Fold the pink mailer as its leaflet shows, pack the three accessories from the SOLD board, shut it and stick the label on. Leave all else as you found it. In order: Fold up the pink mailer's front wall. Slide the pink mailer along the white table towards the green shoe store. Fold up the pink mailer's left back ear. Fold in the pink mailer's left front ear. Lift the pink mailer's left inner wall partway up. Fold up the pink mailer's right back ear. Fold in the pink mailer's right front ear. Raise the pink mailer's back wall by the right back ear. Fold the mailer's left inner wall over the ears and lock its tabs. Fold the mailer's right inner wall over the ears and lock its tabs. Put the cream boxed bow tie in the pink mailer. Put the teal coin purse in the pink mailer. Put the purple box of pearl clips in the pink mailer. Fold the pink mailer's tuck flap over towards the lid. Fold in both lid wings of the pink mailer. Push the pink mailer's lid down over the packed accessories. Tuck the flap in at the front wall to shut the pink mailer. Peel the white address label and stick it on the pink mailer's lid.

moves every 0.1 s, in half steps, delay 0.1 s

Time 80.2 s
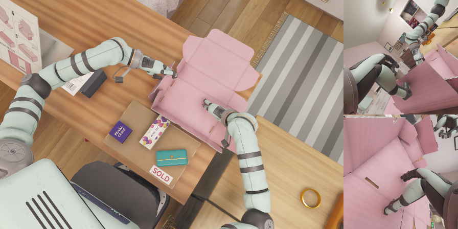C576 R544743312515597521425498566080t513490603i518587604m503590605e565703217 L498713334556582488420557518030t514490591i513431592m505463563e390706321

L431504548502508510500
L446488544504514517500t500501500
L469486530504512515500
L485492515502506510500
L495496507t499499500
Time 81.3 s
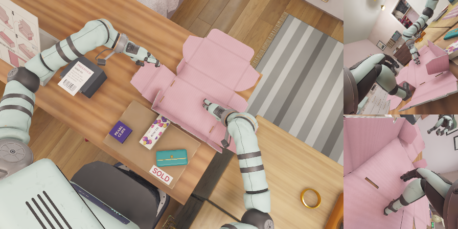C576 R544743312515597521425498566080t513490604i518587605m503590605e565702217 L484713344544589488415546525033t512492592i513429594m505463563e383698324

R536468507502500505500t505510502 L543488466514476519500t500516510i500487509
R562460514504502511500t499500500i499498501 L547492462516478518500t501513505
R579462519506502511500t496491498i497511498 L557510464518488519500i501496499
R585468524508504512500t495489497i497513497 L570530470519498521500t500503499i500497499
R581474525508504512500t496492498i498510497 L578546475521506522500
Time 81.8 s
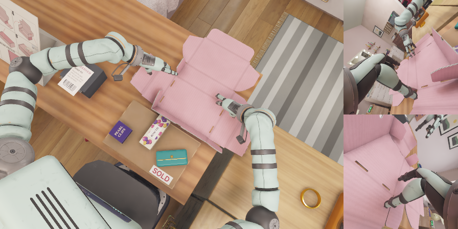C576 R556735315509597523426492566074t517498606i520579607m503590605e566698219 L496713337530595506405529515059t513509604i513413605m505463563e390691328

R572480521504502511500 L579554480521512522500t499501500
R549484513504502506500 L572554481519514521500
R524490506503502503500 L563546482518514519500
L541530485512510512500
R498494499 L519516491506504507500
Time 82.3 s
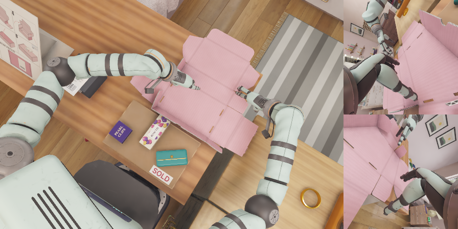C576 R573731320501596527428482567080t513490603i518587605m503590605e565695227 L516727332512597522404505527061t513511603i513411604m505463563e416691327

hold
L498500499
hold
hold
hold
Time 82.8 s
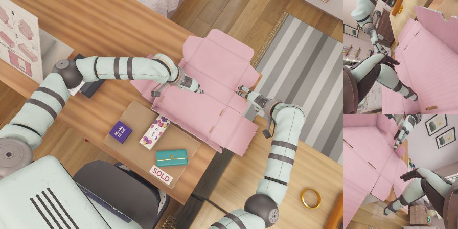C576 R573731320501596527429482568080t513490603i518587605m503590605e564694227 L519730331509597524404502529061t513511603i513411604m505463563e420691326

R497498497
L496496498
L495496498
L495496498
hold
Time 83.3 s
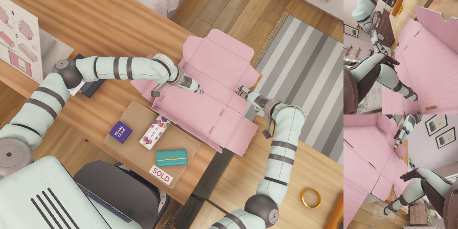C576 R573731320501596527429482568080t513490603i518587605m503590605e565694227 L518729331509597524404502529061t513511603i513411604m505463563e420691326

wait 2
Li501500500m500500502
Li502500500m500499514
Li504500500m499483533
Li504499500m498463539
Lm499454528
Lm500462511
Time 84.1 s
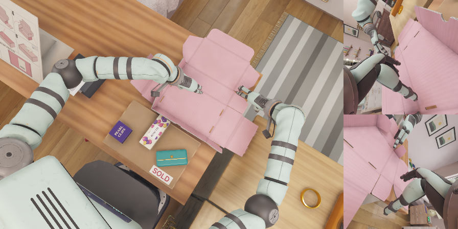C576 R573731320501596527429482568080t513490603i518587605m503590605e565694227 L518729331509597524404502529066t513511603i516414605m504450594e420691326

Lm500478501
Lm500490499
hold
hold
hold
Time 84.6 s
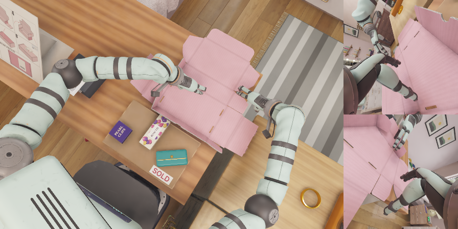C576 R573731320501596527429482568080t513490603i518587605m503590605e564694227 L518729331509597524404502529081t512511603i517412605m503411605e420691326

hold
Rm500499500
Ri499502499m500491500
Ri497502499m500467492
Ri496502499m501451473
Ri496503499m502458460
Rm502478466
Rm501494481
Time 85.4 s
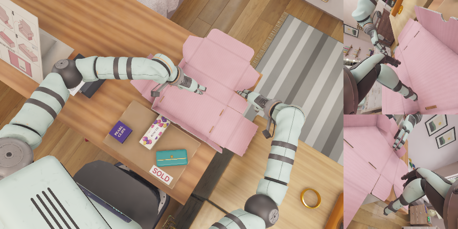C576 R573731320501596527429482568061t513490603i514588604m504539575e564695227 L518729331509597524404502529081t512511603i517412605m503411605e420691326

Rm501499493
hold
Rm500500499
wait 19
R498528499t500501500i500499500 L496538498500502500500
R499554497t500506501i500494501 L496574498
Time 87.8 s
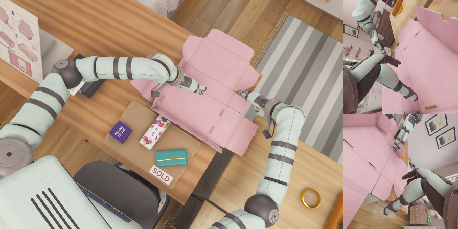C576 R573734320501596527428482567059t513490603i513588604m505536563e564696227 L518733331509597524405502530081t512511603i517412605m503411605e420693325

R497538497t500509499i500489497 L496562498
Rt500512494i500485489 L497534497
R496496498t500513488i500487487 L497520497
Rt500511492i499495497 L497516497
Rt500511498i500493500m500500498 L496514498
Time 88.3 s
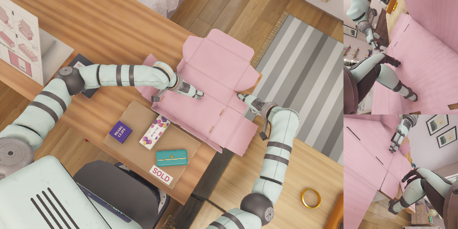C576 R573739320501596527428482567033t513507595i513570594m505536563e562698228 L518743330510596524405502530081t511511603i516412604m503411605e420699323

Rt500501497i500499497m500501500 L497514501i502498499
Rt500501498i501499499m500501500 Lt503499501
Rt500507498i501494499m500500499 Lt504499501i503498500
Rt499498498i499502498m500499500 Li504497499m501499501
Rt500501499i500498497 Lt505498501m501499501
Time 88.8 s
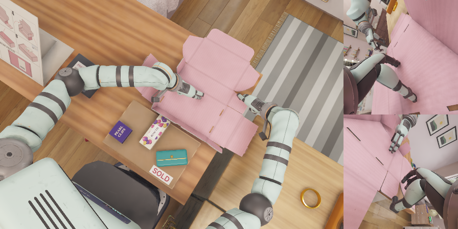C576 R573739320501596527428482567025t513513594i514565595m505537562e562698228 L518743330510596524405503530081t511511603i516412604m503411605e420699322

Rt500505498i500494496m500500498
Rt500497498i500503499m500500501 Lt505498501i504499500
R502498501
R501498503 Lt506498501
hold
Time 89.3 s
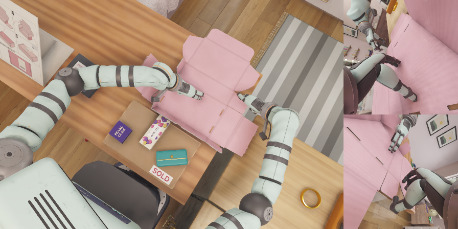C576 R573739320501596527429482568029t513511591i513568591m505536562e562698228 L518743330510596525405503530081t511511603i519410604m503410605e420699323

hold
Lt506498501i501501500
Lt507497501
R500504500507500505500 L497518501
R497514501515500515500 L497522501
R497522501521500522500 L497524501i500502501
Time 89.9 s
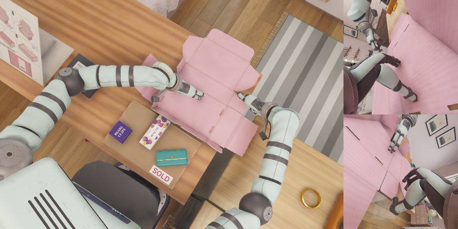C576 R573740320498595530429477567031t513509591i513569591m505536563e561700228 L518743330510596525405503530081t511512603i519409603m503411605e420699322

R497528501524500526500 Lt508496502
R493522506519500521500 L497524501
R487510510510500511500 Li501503501
R487492510505500504500 Lt509495502
R490474507503500503500 Lm502498501
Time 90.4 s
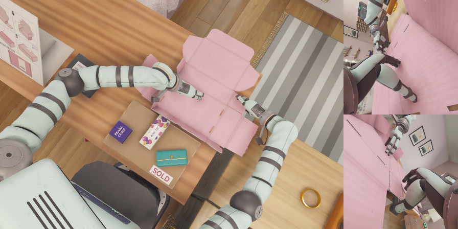C576 R570744321482587545435455561031t513509591i513570591m505536563e557705230 L518743330511596525405503530081t511512603i518410604m503411605e420699322

R493464506503500503500 Lt510494502m502498500
R493462506503500503500t500501500 Lm502497500
R490462509 Lt510494502i500504501
R484462511 Li500505501
R477464514e509490495 Lt511493502i500506501
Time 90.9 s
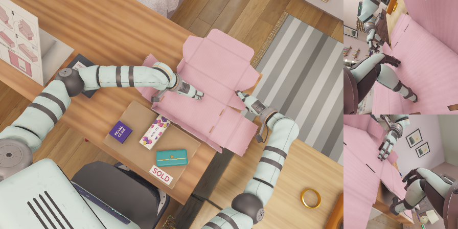C576 R568736323480586547436452560031t513509591i513570591m505536563e559704228 L518743330511596525405503530081t511512603i518410604m503411605e420699322

R470468518e506488501 Li500507502
R467476520497500497500 Li500510503
R461488524494500493500 Li500511503
R458500527492500492500 Lt511492502i499513503m502496500
R458508527492500492500 Lt512491503i499514504
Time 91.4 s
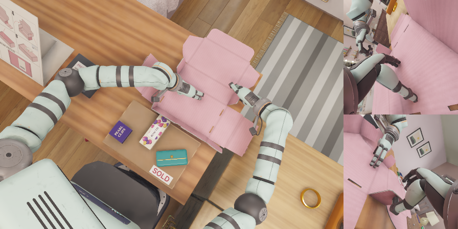C576 R560729328482588545435455561030t513510591i513570591m505536563e560702228 L518743330511596525405503531081t512512602i518410604m503411605e420699322

R458512527494500493500 Li500515504
R458518527495500496500
R461524524497500497500 Lt513490503i500515503
R464528522 Lm501500500
R470534518498500499500 Lt513489503
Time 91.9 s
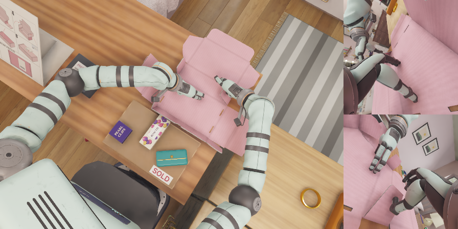C576 R548734335487591540433462563030t513510591i513570591m505536563e555703234 L519743330511596524405503531081t512512602i517411604m504408605e420699322

R479540513 Lm500501500
R486532507t500500499 Lt513488503i501515503m500502500
R494514504
R511488496500502500500 Lm499502500
R532452486500506500500t502499500 Lt513487503m499502500
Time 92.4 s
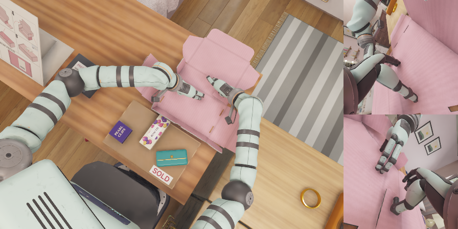C576 R544741337488591539432464564030t512510591i513570591m505536563e552705236 L519743330511596524405503531081t512513602i517411604m505409605e420699322

R559434471498510499500t501498500
R576450457493514495500 Lt513486503
R562464442489520495500t500499500e551472437
R529464423488526503500
R499468408491530511500 Lt513485503i501515503
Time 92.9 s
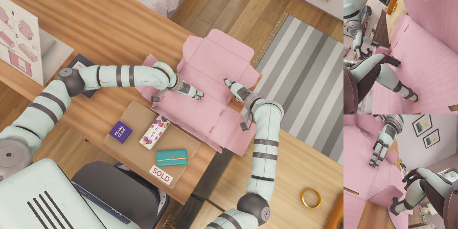C576 R559728325496594535442469575031t513509591i513570591m505536563e566698220 L519743330511596524405503531081t513512603i517411604m504410605e420699322

R479476403492530514500
R466486402493530512500
R459496404496530509500
R455502404498528510500
R455504404498528510500 Lt513486503
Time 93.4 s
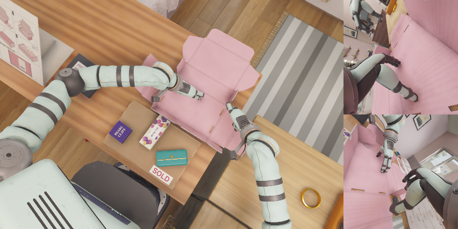C576 R553724301497595532467469589031t513509591i513570591m505536563e572693195 L519743330510596524405502531081t513512603i517411604m504410605e420699322

R457504409497526507500e489500415 Lt513487503
R459502419497524507500 Lt513488502
R469502436498520505500 Lt513489502i502515503
R482502462498512504500 Lt512490502
R491500485499506502500 Lt512491502
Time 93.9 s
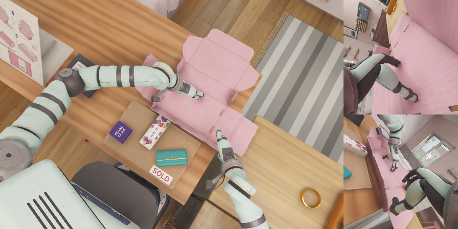C576 R542725277498595531491469595031t513509591i513570591m505536563e570692173 L519743330511596524405503531081t513512602i517411604m504410605e420699322

R497500497
Lt512493501
hold
Lt512494500
Lt512495500
hold
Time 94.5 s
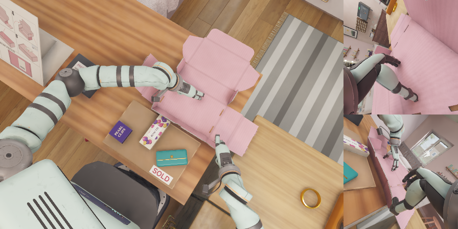C576 R541725275498595531494469595031t513509591i513570591m505536563e569693170 L519743330511596524405503531081t513512602i518411604m504410605e420699322

R498500504 Lt508495501
Lt505494501
R499498502 Lt507494501
Lt505494501
Lt503494501
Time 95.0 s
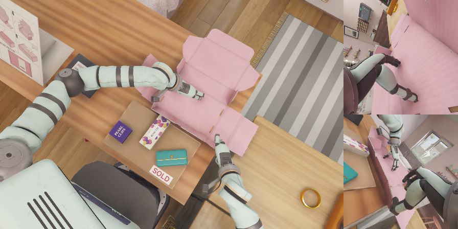C576 R541725275498595531494469595031t513509591i513570591m505536563e569693171 L519743330512596524405504531081t512512601i517411604m504410605e420699322

Lt501493501
Lt504494501
Lt503494501
Lt503495502i503516504
Lt505495502
Li503515504
Lt502494502
Lt505494502
Lt504494501
Lt505495501
Lt504495501
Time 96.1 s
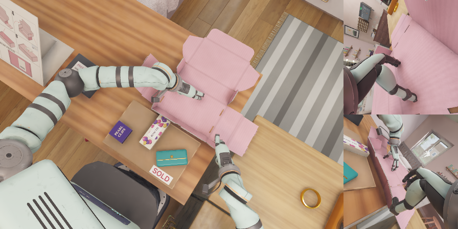C576 R541725275498595531494469595031t513509591i513570591m505536563e569693171 L519743330511596524405504530081t512512601i518412604m503410605e420699322

Lt503495502
Lt505495501
Lt505495502
Lt501494501
Lt504495502
Lt505494502
hold
Lt503494502i503514503
Lt505495501
Lt502494501
Lt505495501
Lt504495501
Lt505495501i504515503
hold
Lt503495501
hold
R503514508 Lt504495501
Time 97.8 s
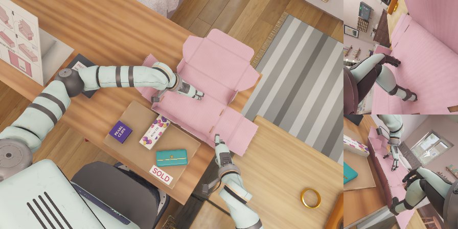C576 R541725275498595531494469595031t513509591i513570591m505536563e569693171 L518743330511596524405504530081t512511601i518411604m503410605e420699322

R509556524 L495526502
R515574540 L495528502t501495501i503515503
R522550549 Lt505495501
R524518554498500499500 L497528503t504495501
R522496555
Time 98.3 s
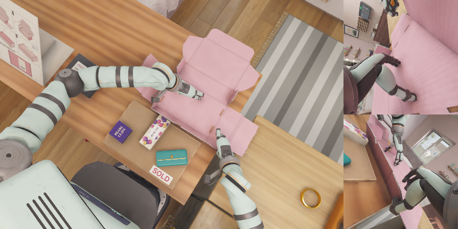C576 R545737285498595530493470595031t513509591i513570591m505536563e567702179 L518743330511596524405504530081t511511601i518411604m503410605e420699322

R514486558494500499500t500501500 Lt505495502
R500484561487500499500
R484488561481500498500 Lt504495502
R468496558475500498500 Lt503494502
R457504549469500497500 Lt505494501
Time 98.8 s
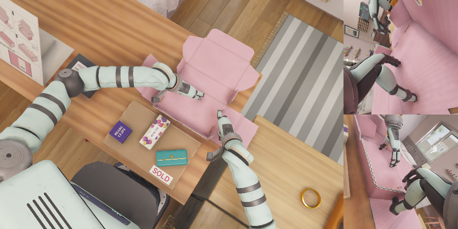C576 R544735300499599516493484598031t513509591i513570591m505536563e569701201 L519743330512596524405504530081t512512601i518412604m503410605e420699322

R449512537466500498500 Lt502494501
R447516522466502498500 Lt505495501
R450520509469500497500 Lt504495501
R455522498473500497500 Lt505495502
R460522491479500497500
